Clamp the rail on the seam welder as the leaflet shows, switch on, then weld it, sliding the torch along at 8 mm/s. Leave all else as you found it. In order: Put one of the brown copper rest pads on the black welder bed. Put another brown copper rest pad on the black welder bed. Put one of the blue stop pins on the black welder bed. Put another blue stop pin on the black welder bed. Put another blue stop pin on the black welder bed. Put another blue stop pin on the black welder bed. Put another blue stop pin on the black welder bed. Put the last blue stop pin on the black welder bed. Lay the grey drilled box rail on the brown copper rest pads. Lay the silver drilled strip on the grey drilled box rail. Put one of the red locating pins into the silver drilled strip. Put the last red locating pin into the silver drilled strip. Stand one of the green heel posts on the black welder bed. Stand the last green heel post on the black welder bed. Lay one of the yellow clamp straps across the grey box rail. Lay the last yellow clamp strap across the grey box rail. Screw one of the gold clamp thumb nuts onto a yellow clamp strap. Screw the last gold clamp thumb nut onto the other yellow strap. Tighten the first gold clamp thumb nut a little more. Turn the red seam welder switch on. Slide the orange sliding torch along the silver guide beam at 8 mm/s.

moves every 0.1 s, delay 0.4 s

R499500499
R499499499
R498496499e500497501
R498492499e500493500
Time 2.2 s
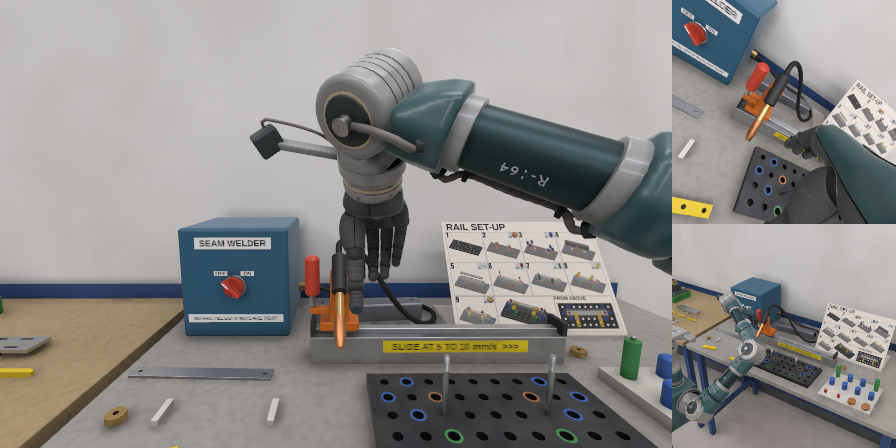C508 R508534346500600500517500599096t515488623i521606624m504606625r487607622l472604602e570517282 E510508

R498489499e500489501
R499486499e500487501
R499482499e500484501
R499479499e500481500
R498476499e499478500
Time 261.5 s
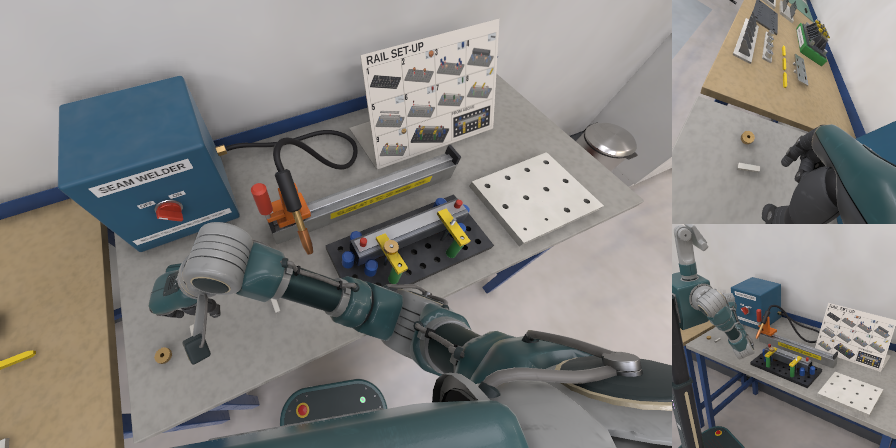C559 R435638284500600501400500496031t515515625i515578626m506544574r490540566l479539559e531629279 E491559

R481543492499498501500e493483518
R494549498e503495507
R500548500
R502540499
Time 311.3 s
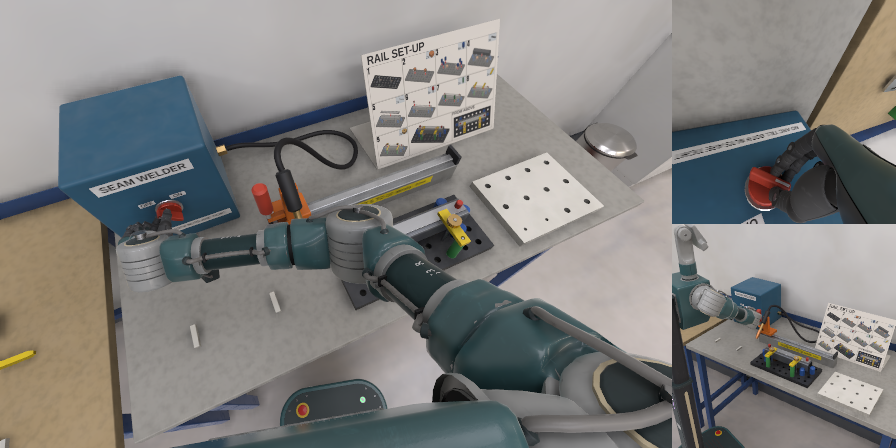C559 R408642336485524596436571472008t515534625i524557626m506558626r490540566l478539559e510604302 E491559

R501499500500500501500t506540477i495478489m498481488r500500497l501500497
R502498499497500507500r500500497
R503498500494500513500t505539478r500500497l500500498
R503497500493500517500r500500497l500500498
R503497500493500518500m499480488r500500497l500500498
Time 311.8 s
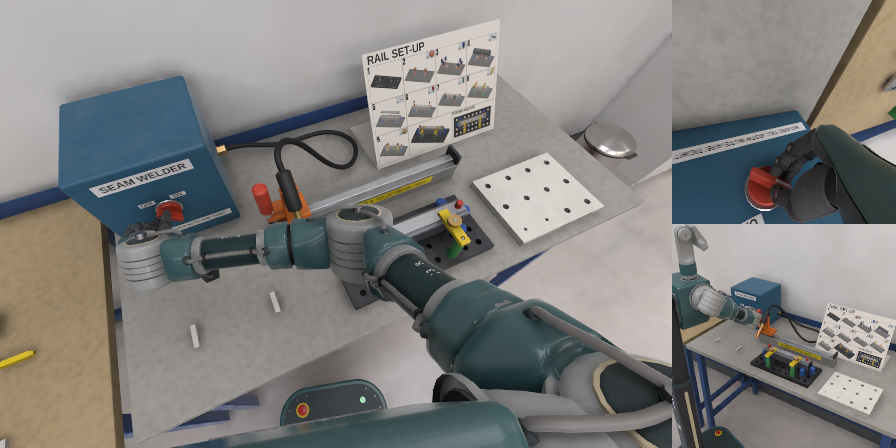C559 R408642336485524596435571472004t516537624i526555625m507555625r490540564l479539557e510604302 E491559

R503497500493500518500e521507502
R504496500493500518500t508537479m499478487r500501497l500501498e520503505
R503497500493500518500e520506501
R504498500493500518500
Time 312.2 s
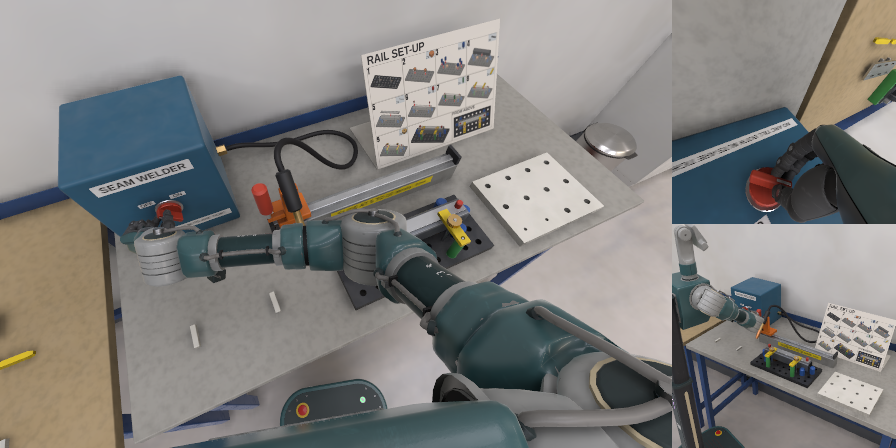C559 R409642336480529594424556467004t513538623i523555625m506557625r490540560l479539555e515607302 E491559

R504498500493500518500m499479488r499501499l500501499
R503499500493500518500
R503499500493501518500
R504499500493501518500r500502499l500501499
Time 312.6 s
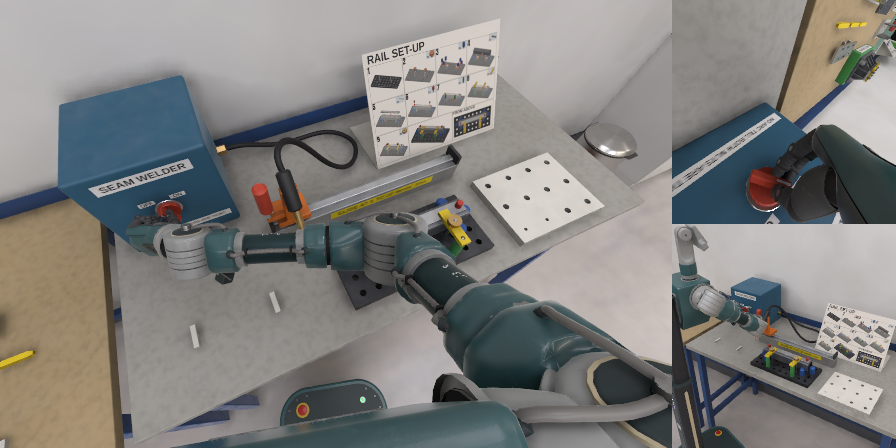C559 R409641336473533590413533462004t513538623i523555625m506557625r490541557l479540552e524609303 E491559

R504500500493500518500
R504500500493500518500
R504501500493500518500
R503501499493500518500
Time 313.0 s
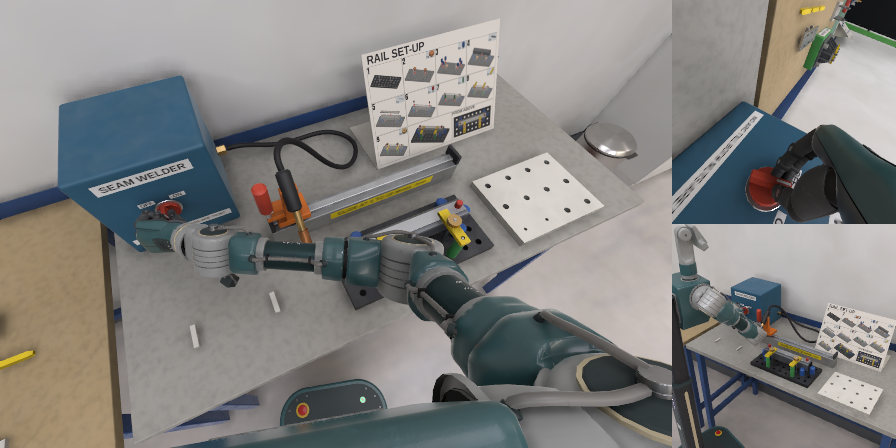C559 R410641337465534587408506460004t514538623i523555625m506557625r490542557l478541552e530616297 E491559

R503501499492500517500
R503502499492500517500
R503502499493500518500
R503503499493501518500
